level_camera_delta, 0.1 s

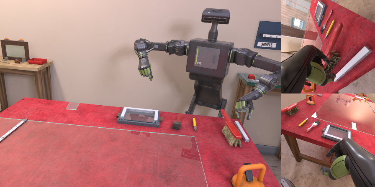R 97 443 1503, 41 91 -7, -15 -1 -99, 18, tips 15 24 125, 15 70 125, 7 43 74, -10 40 66, -21 39 59. L 566 507 1114, -6 87 -48, 99 0 -11, 17, tips 15 -25 125, 15 -70 125, 6 -43 75, -10 -40 66, -21 -39 60. Base. Camera 593, 2 35 94, 100 -7 0

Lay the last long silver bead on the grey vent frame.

R500498503500500499499t500500500i500500500m500500500r500500500l500500500 L503505499499501499499t500501500i500500500m499500500r501500500l500500500
